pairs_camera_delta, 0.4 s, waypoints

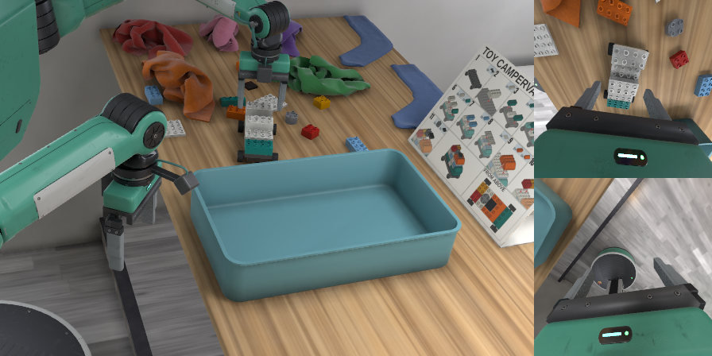R -208 93 1225, -10 81 57, -27 53 -80, 110. L -15 -173 1833, -9 82 56, 100 6 8, 80. Base. Camera 1025, 10 -81 -57

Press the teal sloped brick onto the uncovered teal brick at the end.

R: position x=+0 y=+0 z=+0 | L: position x=-44 y=-94 z=+100 rotation rx=+1.3 ry=-8.0 rz=-4.7 | base forward=+0 left=+0 turn_left=+0.0
